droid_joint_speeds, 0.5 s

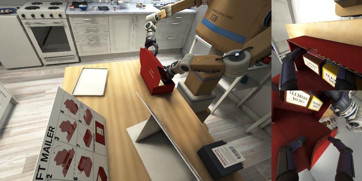R joints 57 33 -68 78 -39 12 8, 494 -60 1027, 25 83 -49, -52 54 66, 64, tips 0 -40 146, 0 41 147. L joints 58 14 -91 69 -39 2 44, 386 -18 879, 1 -64 -76, 0 76 -64, 56, tips 0 36 145, 0 -37 147. Torso joints 630. Base. Camera 828 656 1465, -24 -67 -70, -96 27 6

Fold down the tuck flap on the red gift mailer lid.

[0.14, 0.13, 0.07, 0.32, -0.12, -0.08, 0.26, 0.53, 0.000, 0.005, -0.001, 0.000, 0.002, 0.001, -0.01, 0.00, 0.00, 0.00, 0.01, 0.00, 0.00, 0.36, 0.000, 0.000, 0.000, 0.000, 0.000, 0.000, 0.003, 0.000, 0.000, 0.000]
